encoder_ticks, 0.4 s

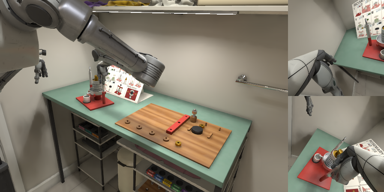R joints 40 40 -58 117 45 -61 18, 555 -46 1007, -1 0 -100, 54 84 0, 8, tips 16 37 133, 26 59 135, 7 62 135, -11 47 60. L joints -6 13 -36 144 -30 -114 55, 371 237 1032, 0 0 -100, -82 -57 0, 104, tips 9 10 133, 25 -112 135, 6 -113 135, -11 -113 131. Torso joints 904. Base. Camera -316 -718 1370, 84 38 -38, 43 -90 3
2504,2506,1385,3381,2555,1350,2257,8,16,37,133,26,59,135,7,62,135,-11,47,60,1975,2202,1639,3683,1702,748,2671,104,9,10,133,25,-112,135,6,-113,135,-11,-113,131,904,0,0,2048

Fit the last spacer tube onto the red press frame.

2490,2500,1377,3364,2540,1367,2247,0,16,36,133,26,58,135,7,61,135,-11,46,61,1974,2201,1639,3684,1702,748,2671,104,9,10,133,25,-112,135,6,-113,135,-11,-113,131,904,0,0,2048
